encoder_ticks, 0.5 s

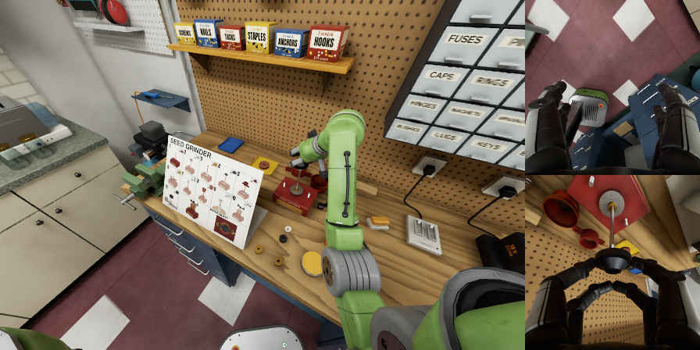R joints 4 -9 89 61 57 -131 -53, 596 -194 232, 60 11 -79, -21 98 -2, 45, tips 18 -29 147, 18 32 147, -18 7 141, -18 -7 140. L joints 78 7 87 20 116 152 -133, 180 668 99, 0 0 -100, 99 15 0, 126, tips 18 74 147, 18 -74 147, -18 -74 147, -18 74 147. Torso joints 669. Base. Head -6 44. Camera 114 -6 639, 71 -7 -70, -10 -99 0
2096,1946,3061,2744,2701,552,1444,45,18,-29,147,18,32,147,-18,7,141,-18,-7,140,2938,2133,3039,2274,3373,3779,535,126,18,74,147,18,-74,147,-18,-74,147,-18,74,147,669,0,0,2048,1983,2554

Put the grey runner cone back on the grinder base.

2101,1901,3011,2803,2666,610,1398,30,18,-10,141,18,4,138,-18,5,140,-18,-5,140,2938,2133,3038,2274,3373,3779,535,126,18,74,147,18,-74,147,-18,-74,147,-18,74,147,669,0,0,2048,1982,2554
